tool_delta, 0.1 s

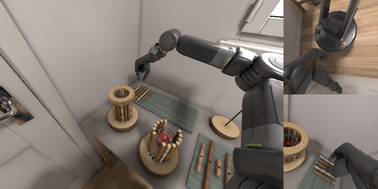R 19 278 468, 0 100 0, -84 0 55, 6, tips 15 32 124, 16 62 125, 6 43 74, -10 41 66, -21 39 60. L -298 631 -65, -48 88 -4, -88 -48 2, 96, tips 15 12 123, 21 -106 124, 4 -106 125, -13 -107 122, -28 -104 102. Base. Head -24 32. Camera 1270, 4 65 76, 100 -7 0

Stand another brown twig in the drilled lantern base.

R482501531500500501500t500500500i500500500m500500499l500500500 L500500500 B500500500
